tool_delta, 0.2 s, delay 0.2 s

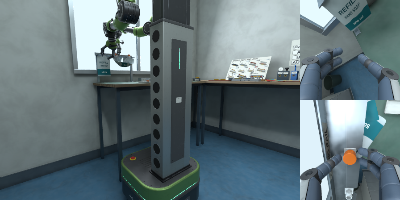R -331 -243 1552, 0 100 0, 69 0 -72, 33, tips 0 -26 145, 12 25 146, -12 25 146. L -363 -182 1284, -56 66 49, 80 59 11, 32, tips 0 25 146, 12 -24 147, -12 -24 147. Base. Camera 864, 0 15 99, 100 1 0

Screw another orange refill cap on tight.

R500499501500500502494t500503500i500496500m500497500 L500500500500500500499i500500499m500500500 B500500500
